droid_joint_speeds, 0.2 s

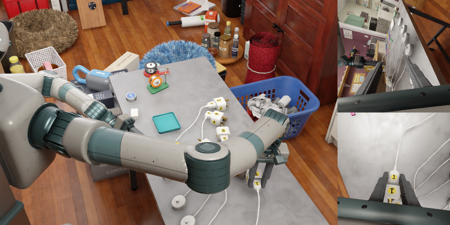R joints 26 104 -44 92 106 -77 -36, 359 -726 85, -6 7 -100, -45 89 8, 31. L joints 61 -2 -93 113 37 -28 138, 287 -371 118, -20 -94 -26, -33 32 -89, 63. Torso joints 640. Camera -546 -887 1151, 67 35 -65, 45 -89 -2

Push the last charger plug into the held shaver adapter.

[-0.07, -0.14, -0.13, -0.14, -0.17, 0.32, 0.29, 0.85, 0.00, 0.00, 0.00, 0.00, 0.00, 0.00, 0.00, 0.51, 0.000]
